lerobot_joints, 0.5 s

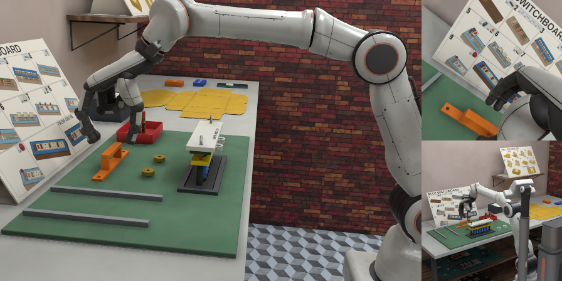R joints 0 19 69 -18 65 -17, 753 20 83, 0 0 -100, 100 -1 0, 62, tips 21 24 177, 34 108 178, 9 108 178, -14 57 94, -30 55 84. Torso joints 196. Base. Camera 439 895 368, 10 -95 -30, -99 -12 4
{"j1.pos": 0.1, "j2.pos": 18.7, "j3.pos": 68.8, "j4.pos": -17.9, "j5.pos": 65.0, "j6.pos": -17.4, "grip.pos": 46, "thumb_x.pos": 20.8, "thumb_y.pos": 24.4, "thumb_z.pos": 176.7, "index_x.pos": 33.8, "index_y.pos": 108.0, "index_z.pos": 178.0, "middle_x.pos": 9.0, "middle_y.pos": 108.0, "middle_z.pos": 178.0, "ring_x.pos": -14.2, "ring_y.pos": 56.9, "ring_z.pos": 93.9, "little_x.pos": -30.3, "little_y.pos": 55.2, "little_z.pos": 84.5, "t1.pos": 195.7, "forward.pos": 0.0, "left.pos": 0.0, "turn_left.pos": 0.0}

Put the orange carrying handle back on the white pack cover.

{"j1.pos": 0.2, "j2.pos": 18.1, "j3.pos": 73.6, "j4.pos": -15.8, "j5.pos": 59.6, "j6.pos": -15.8, "grip.pos": 26, "thumb_x.pos": 21.9, "thumb_y.pos": 37.7, "thumb_z.pos": 175.7, "index_x.pos": 33.9, "index_y.pos": 96.1, "index_z.pos": 177.0, "middle_x.pos": 9.0, "middle_y.pos": 95.8, "middle_z.pos": 177.0, "ring_x.pos": -14.3, "ring_y.pos": 57.0, "ring_z.pos": 93.8, "little_x.pos": -29.9, "little_y.pos": 55.1, "little_z.pos": 84.6, "t1.pos": 195.7, "forward.pos": 0.0, "left.pos": 0.0, "turn_left.pos": 0.0}
